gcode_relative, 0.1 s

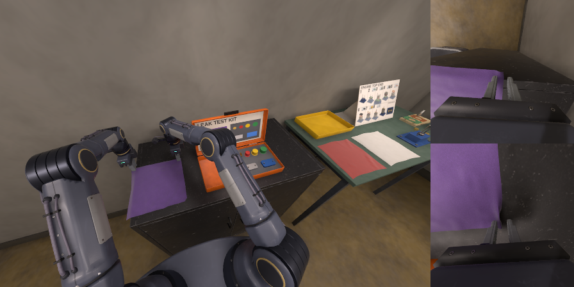R 616 31 21, 0 0 -100, 100 0 0, 22. L 615 267 19, 0 0 -100, 100 1 0, 22. Base. Camera 53 -22 650, 68 -20 -70, -28 -96 0

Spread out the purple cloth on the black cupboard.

T1 G91 G1 X-7.4 Y-0.1 Z16.7
T2 G91 G1 X-2.2 Y0.8 Z15.3
